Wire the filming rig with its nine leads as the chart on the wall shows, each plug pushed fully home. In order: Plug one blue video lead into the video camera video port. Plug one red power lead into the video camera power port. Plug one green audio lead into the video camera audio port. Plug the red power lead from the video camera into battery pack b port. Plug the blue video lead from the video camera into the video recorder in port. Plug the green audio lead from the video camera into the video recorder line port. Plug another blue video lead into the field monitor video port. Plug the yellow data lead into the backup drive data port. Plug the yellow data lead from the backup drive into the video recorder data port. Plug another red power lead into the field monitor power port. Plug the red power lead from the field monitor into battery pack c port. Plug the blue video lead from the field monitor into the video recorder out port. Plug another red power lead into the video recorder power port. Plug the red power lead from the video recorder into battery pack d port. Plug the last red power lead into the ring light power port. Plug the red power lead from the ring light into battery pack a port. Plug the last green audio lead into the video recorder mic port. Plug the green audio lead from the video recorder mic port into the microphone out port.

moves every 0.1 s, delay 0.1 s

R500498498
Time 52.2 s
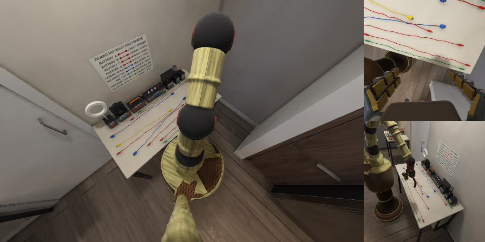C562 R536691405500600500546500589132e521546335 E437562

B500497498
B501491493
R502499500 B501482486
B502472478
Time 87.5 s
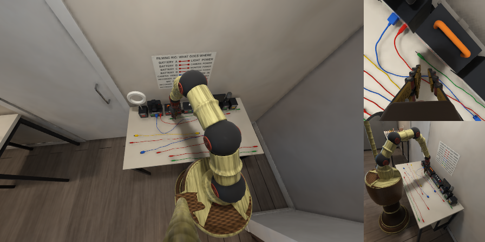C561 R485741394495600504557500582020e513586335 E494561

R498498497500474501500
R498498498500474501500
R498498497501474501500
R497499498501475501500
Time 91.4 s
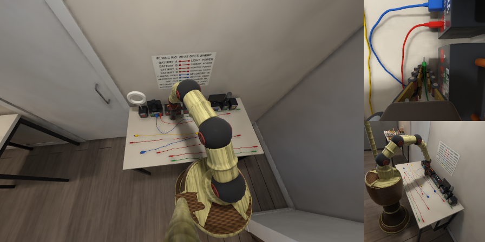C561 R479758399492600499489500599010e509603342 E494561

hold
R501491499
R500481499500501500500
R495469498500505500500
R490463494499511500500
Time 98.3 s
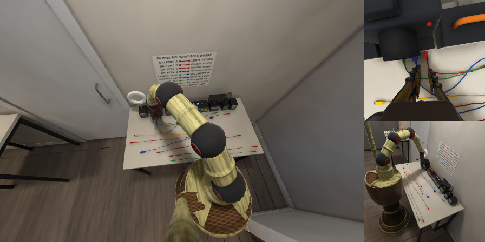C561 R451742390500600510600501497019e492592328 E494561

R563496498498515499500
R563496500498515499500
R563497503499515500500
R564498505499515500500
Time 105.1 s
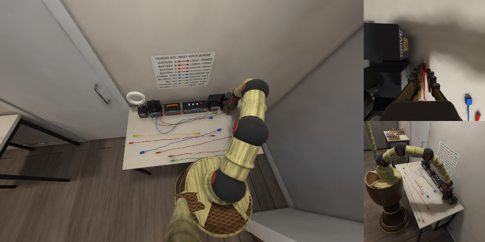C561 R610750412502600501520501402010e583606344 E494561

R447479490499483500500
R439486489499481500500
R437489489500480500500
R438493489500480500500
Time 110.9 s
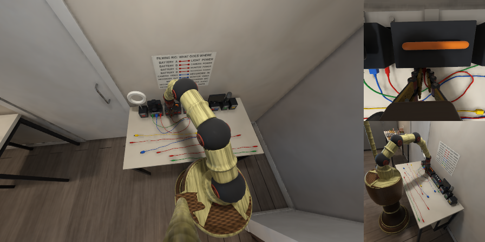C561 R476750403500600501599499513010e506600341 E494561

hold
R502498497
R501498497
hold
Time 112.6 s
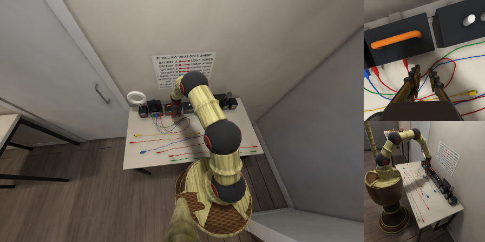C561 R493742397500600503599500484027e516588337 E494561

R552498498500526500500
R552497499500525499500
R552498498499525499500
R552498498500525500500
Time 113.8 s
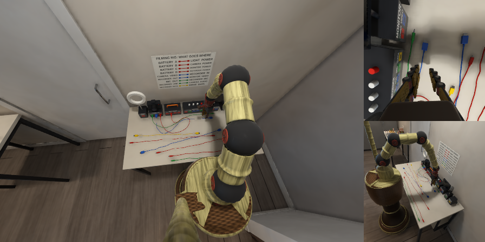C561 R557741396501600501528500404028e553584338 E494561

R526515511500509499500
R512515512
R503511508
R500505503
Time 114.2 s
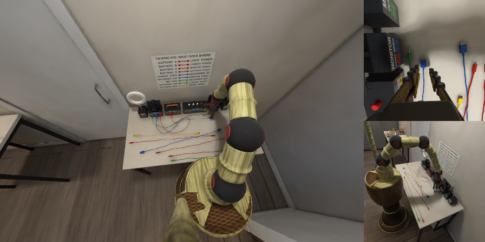C561 R569747400501600500513500401028e560591342 E494561

hold
hold
hold
hold
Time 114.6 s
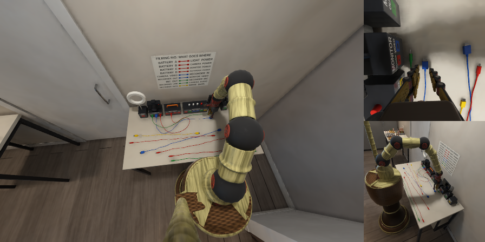C561 R570749401502600500513500401028e560592342 E494561

hold
hold
R499499499
R498499499
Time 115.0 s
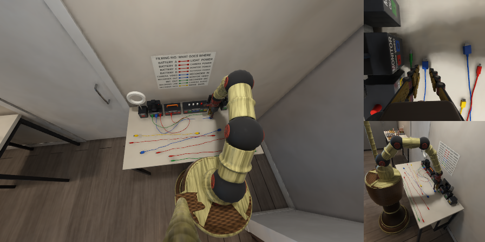C561 R570749401502600500513500401028e560592342 E494561

hold
R499498499
hold
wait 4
R500503498500501500500
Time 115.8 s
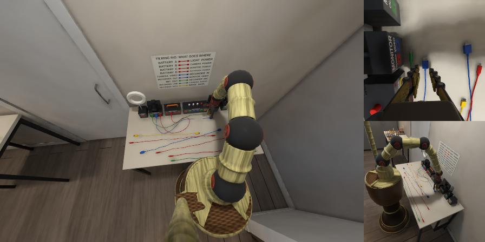C561 R569749401502600500513500401028e560593343 E494561

R499508497500502500500
R499514496500502500500
R499515497
R500514497500501500500
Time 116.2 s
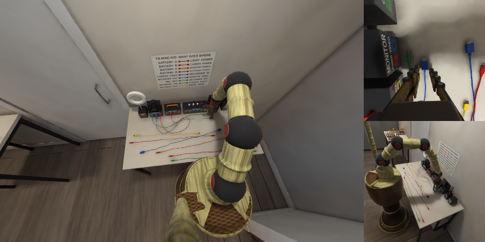C561 R569754401502600500511500401028e560595344 E494561

R500510498
R500504499
hold
hold
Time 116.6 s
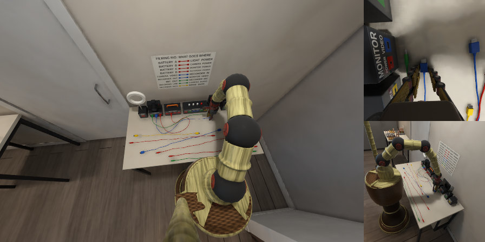C561 R569758400502600500510500401028e560599345 E494561

R500499499500500500471
hold
hold
hold
hold
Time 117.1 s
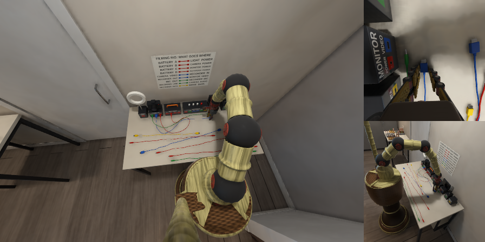C561 R569758400502600500510500401024e560599345 E494561

hold
hold
hold
hold
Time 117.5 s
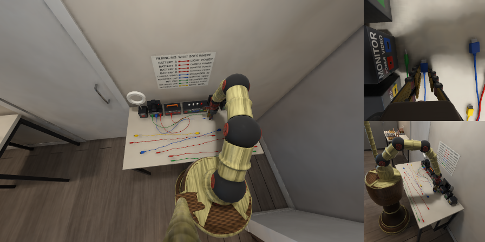C561 R569758400502600500510500401020e560599345 E494561

hold
R499491499
R499481499500499500500
R496469499501495500500
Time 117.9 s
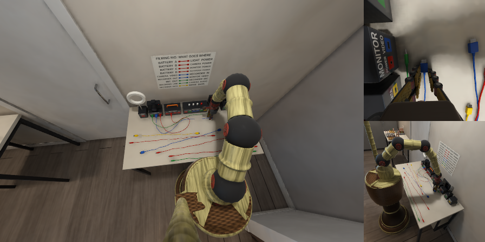C561 R569756400502600500511500401020e560598345 E494561

R492464497500490500500
R486468497500482500500
R481478497499476500500
R479488496499474499500
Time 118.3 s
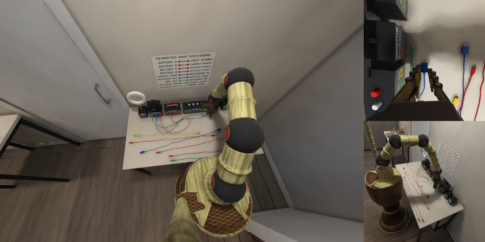C561 R565743400502600501530501405020e558588341 E494561

R479493497500473499500
R479496496500473500500
R479497495500473501500
R480498495500473501500
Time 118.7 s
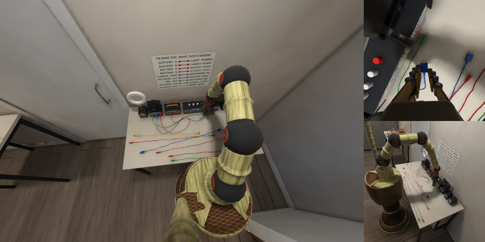C561 R556741398502600502564500423020e552584339 E494561

R480498496500473500500
R480498496500474500500
R479499496500474500500
R480499496500473500500
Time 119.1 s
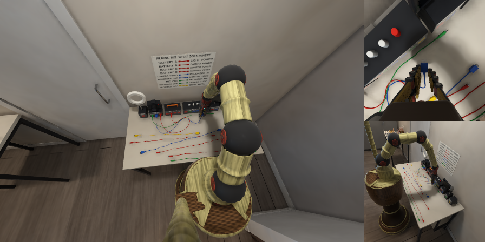C561 R547741397501600502589500454019e547583338 E494561

R480499497500473500500
R480499497500473501500
R480502498500474501500
R481509504501479501500
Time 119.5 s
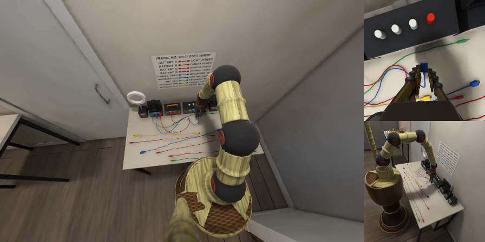C561 R539741396500600502600500492019e543583338 E494561

R482516511501485500500
R486517515500492500500
R492513515
R497506511
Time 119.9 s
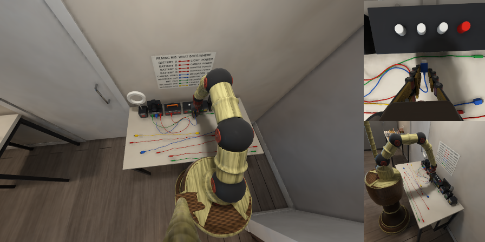C561 R532748401500600502599500511019e538590342 E494561

R500500506
hold
R501498499
hold
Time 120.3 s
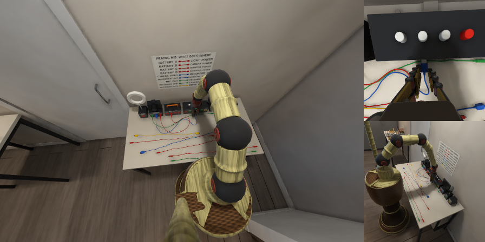C561 R531749404500600503599500511019e538592343 E494561

hold
hold
hold
R502498499
hold
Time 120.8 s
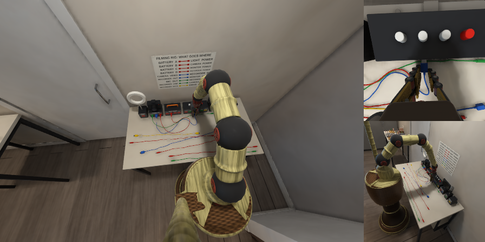C561 R531749404500600503599500511019e538592343 E494561

R502498499
hold
hold
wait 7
R501498501500499500500
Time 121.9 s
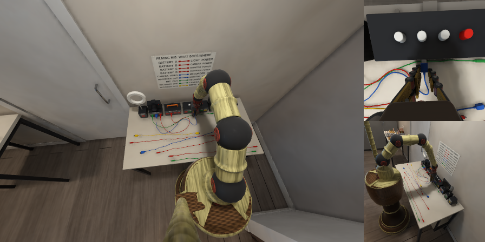C561 R532749404500600503599500511019e538592343 E494561

R500498503
R500498505
R500498506
R500497507
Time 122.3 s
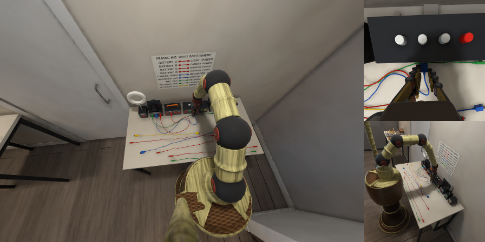C561 R531749405500600503599500512019e538593344 E494561

R500496507501500500500
R500496508
R500495509
R500495509
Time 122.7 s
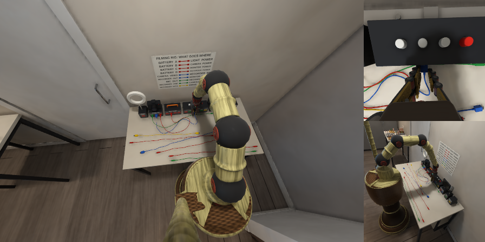C561 R531749407500600501599500512019e538594345 E494561

R499495510
R499495510
R500495510
hold
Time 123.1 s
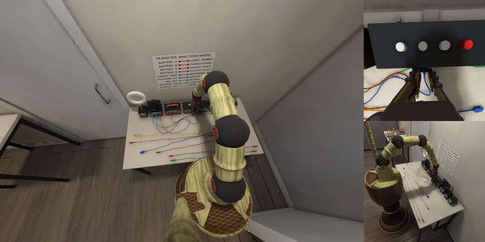C561 R531749408500600501599500512019e538595346 E494561

hold
R500497503503500500510
R501498500503500500508
R501498499
R501498498
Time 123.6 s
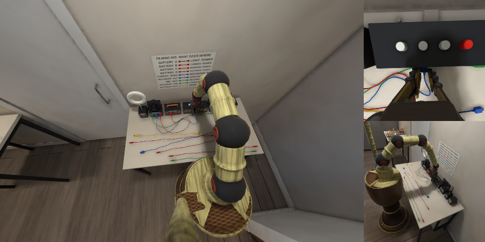C561 R531749408500600502599500512020e538595346 E494561

hold
hold
hold
hold
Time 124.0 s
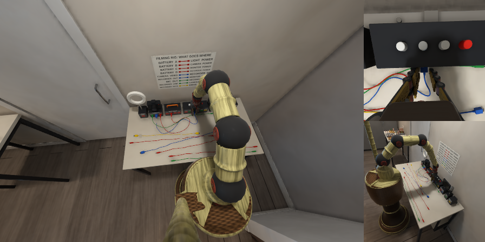C561 R531749408500600503599499512028e538594344 E494561

hold
hold
hold
R501493495
R504487491500500500479
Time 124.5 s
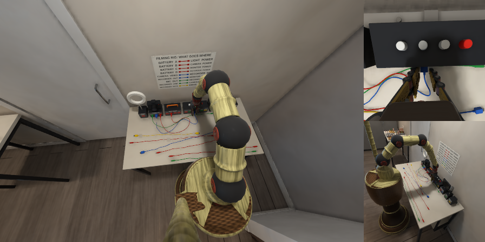C561 R531749407500600503599499512028e538594344 E494561

R514481490
R527478490
R543483493
R554491497499501501500
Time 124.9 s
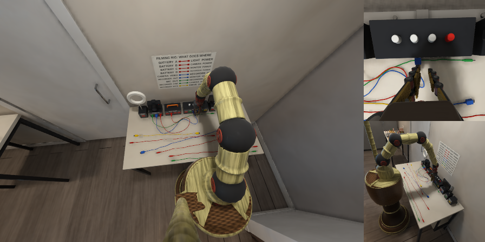C561 R539742404500600504599499512018e542587341 E494561

R558498499
R555500501
R545505504
R533511509
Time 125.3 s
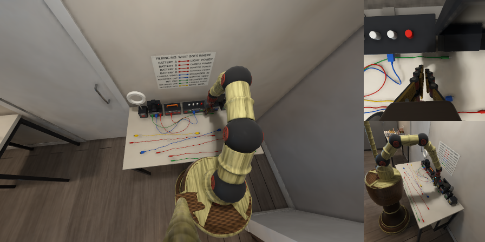C561 R561742404499600503599501511003e554586340 E494561

R519514511
R509514511
R503509507
R500504502
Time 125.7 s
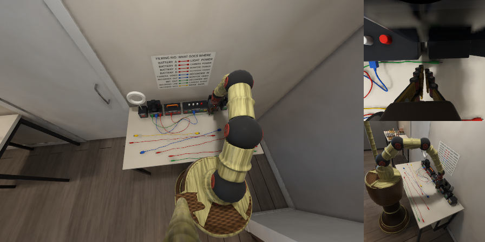C561 R569748409499600502599501511003e560593344 E494561

R499500499
hold
hold
R500498499
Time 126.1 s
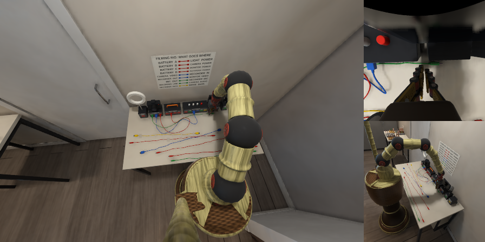C561 R569749409499600503599500511003e561595345 E494561

hold
hold
R499498498
hold
R499498499
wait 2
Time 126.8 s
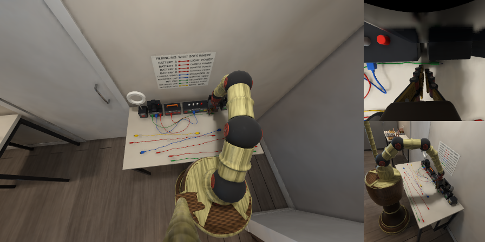C561 R569749409499600503599500511003e561595344 E494561

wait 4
R500505500
R500512502
R500517502
R500515502
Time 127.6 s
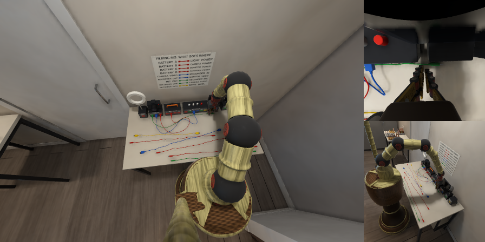C561 R569751409499600503599500511003e561597346 E494561

R500512499
R500507498
R500503495
R501500491
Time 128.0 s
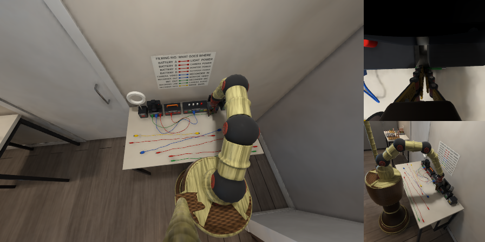C561 R569757410499600503599500511003e561602347 E494561

R501499487
R501499486
R501499491
R500499496
